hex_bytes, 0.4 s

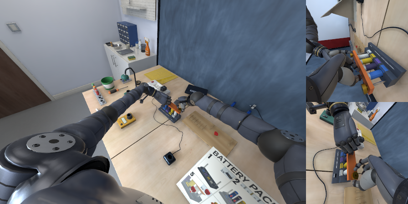R 193 565 486, 0 100 0, -19 0 98, 15, tips 8 25 124, 23 66 125, 7 45 66, -10 42 59, -21 40 53. L 120 573 563, 68 60 42, -53 1 85, 1, tips 15 -35 124, 16 -59 125, 7 -43 74, -9 -40 66, -22 -39 60. Base. Head 29 46. Camera 686, 0 71 70, 100 0 0

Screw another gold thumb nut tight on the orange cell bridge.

800800800800800800FFF8288AA7F67E07657E98007FB8238017F18197FC80080C800800800800800800F85800800800800800800800800800800800800800800800800800800800800
